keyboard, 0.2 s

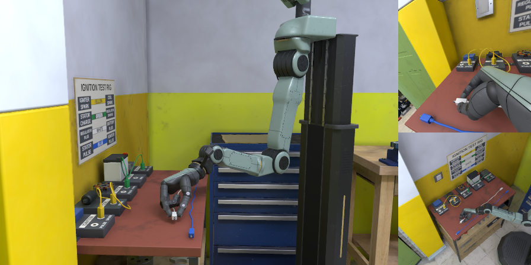R -78 382 968, 1 68 -73, -100 0 -1, 2, tips 20 40 148, 22 69 150, 8 53 85, -13 48 75. Base. Camera 413, 0 14 99, 100 0 0

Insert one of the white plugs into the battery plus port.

> a5 r20 w11 i3 q2 j2 x2 middle 0 0 -2 ring 0 1 -2
